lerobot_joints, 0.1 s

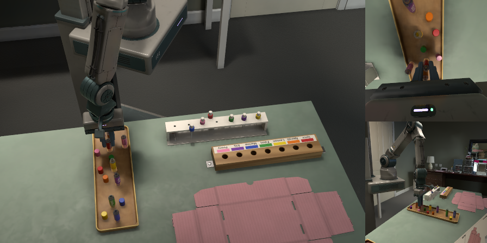R joints 61 42 -19 122 36 22 -50, 155 -409 48, 1 0 -100, -86 -50 0, 14. Torso joints 556. Base. Camera 659 -1085 1091, -24 61 -76, 93 37 0
{"j1.pos": 61.3, "j2.pos": 42.0, "j3.pos": -18.7, "j4.pos": 121.6, "j5.pos": 36.3, "j6.pos": 21.7, "j7.pos": -49.9, "grip.pos": 13, "t1.pos": 556.3, "forward.pos": 0.0, "left.pos": 0.0, "turn_left.pos": 0.0}

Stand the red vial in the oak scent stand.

{"j1.pos": 59.0, "j2.pos": 39.2, "j3.pos": -21.1, "j4.pos": 122.2, "j5.pos": 34.7, "j6.pos": 24.2, "j7.pos": -48.0, "grip.pos": 7, "t1.pos": 556.4, "forward.pos": 0.0, "left.pos": 0.0, "turn_left.pos": 0.0}
